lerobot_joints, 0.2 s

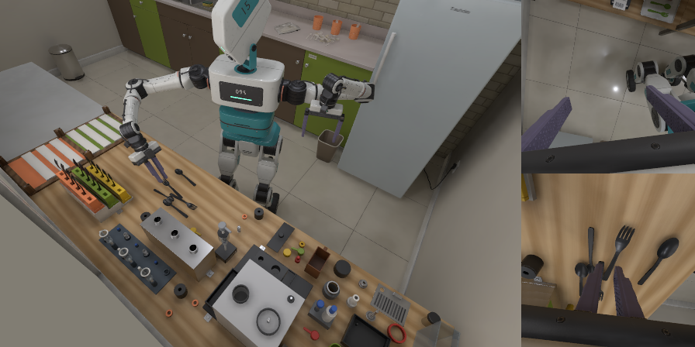R joints 62 69 -67 99 98 -69 135, 480 -291 75, 15 42 -90, -94 34 0, 20. L joints 87 105 -47 139 122 -114 41, 199 380 264, 0 0 -100, 0 -100 0, 128. Torso joints 328. Base. Camera 1148 314 1016, -65 -13 -75, -24 97 4
{"right_j1.pos": 62.0, "right_j2.pos": 68.9, "right_j3.pos": -67.0, "right_j4.pos": 99.3, "right_j5.pos": 98.0, "right_j6.pos": -68.8, "right_j7.pos": 134.6, "right_grip.pos": 15, "left_j1.pos": 86.8, "left_j2.pos": 104.9, "left_j3.pos": -47.4, "left_j4.pos": 138.7, "left_j5.pos": 122.3, "left_j6.pos": -114.1, "left_j7.pos": 41.3, "left_grip.pos": 100, "t1.pos": 328.4, "forward.pos": 0.0, "left.pos": 0.0, "turn_left.pos": 0.0}

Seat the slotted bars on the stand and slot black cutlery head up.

{"right_j1.pos": 55.0, "right_j2.pos": 73.8, "right_j3.pos": -67.0, "right_j4.pos": 105.4, "right_j5.pos": 99.0, "right_j6.pos": -54.3, "right_j7.pos": 140.4, "right_grip.pos": 15, "left_j1.pos": 86.7, "left_j2.pos": 104.8, "left_j3.pos": -47.4, "left_j4.pos": 138.7, "left_j5.pos": 122.2, "left_j6.pos": -114.1, "left_j7.pos": 41.3, "left_grip.pos": 100, "t1.pos": 328.4, "forward.pos": 0.3, "left.pos": 0.1, "turn_left.pos": 0.0}
